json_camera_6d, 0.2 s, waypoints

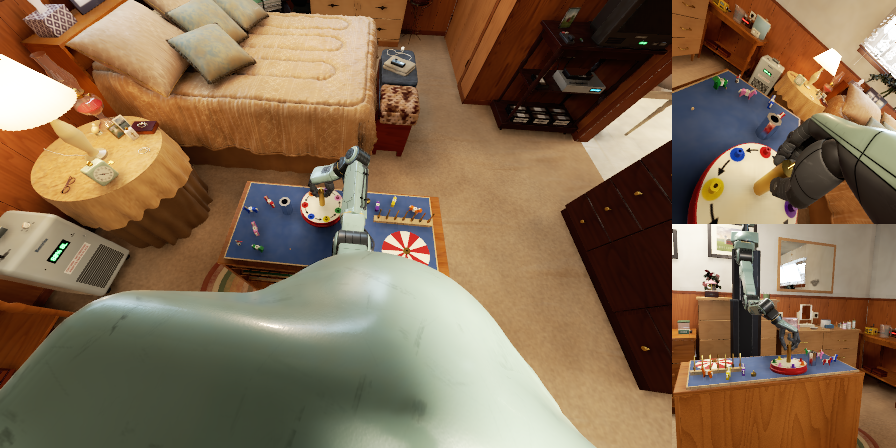R -64 -134 983, -7 46 89, -97 -24 5, 18, tips 20 36 149, 31 72 150, 8 73 150, -14 52 67. Base. Head 21 62. Camera 1696, 0 -48 -88
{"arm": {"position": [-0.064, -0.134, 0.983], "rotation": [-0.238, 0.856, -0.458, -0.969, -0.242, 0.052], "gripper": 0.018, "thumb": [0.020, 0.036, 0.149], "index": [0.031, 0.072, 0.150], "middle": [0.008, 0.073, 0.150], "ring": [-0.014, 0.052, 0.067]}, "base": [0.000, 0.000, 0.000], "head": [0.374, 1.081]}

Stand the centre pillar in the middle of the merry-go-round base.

{"arm": {"position": [-0.065, -0.135, 0.983], "rotation": [-0.742, 0.592, -0.315, -0.669, -0.685, 0.288], "gripper": 0.004, "thumb": [0.021, 0.053, 0.144], "index": [0.030, 0.064, 0.148], "middle": [0.008, 0.062, 0.145], "ring": [-0.014, 0.052, 0.067]}, "base": [0.001, 0.000, 0.000], "head": [0.372, 1.081]}
